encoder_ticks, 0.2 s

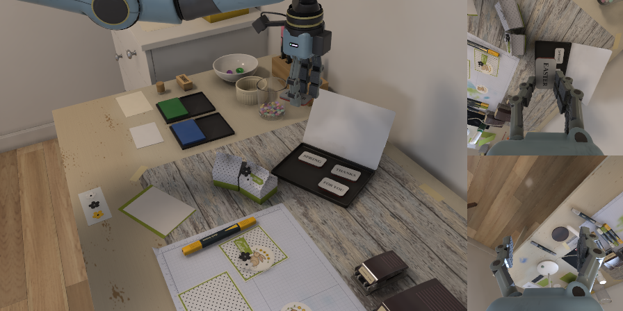R joints 55 0 56 0 -110 0, 628 -241 210, 0 0 -100, 0 100 0, 104. L joints 64 25 33 11 -96 -39, 611 511 203, 1 1 -100, 30 96 1, 34. Torso joints 489. Camera 773 -221 644, -31 72 -62, 93 36 -6
2670,2048,2691,2048,798,2048,104,2771,2336,2419,2175,951,1610,34,489

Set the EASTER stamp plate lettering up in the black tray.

2671,2048,2703,2048,790,2048,104,2764,2338,2443,2182,937,1613,24,465
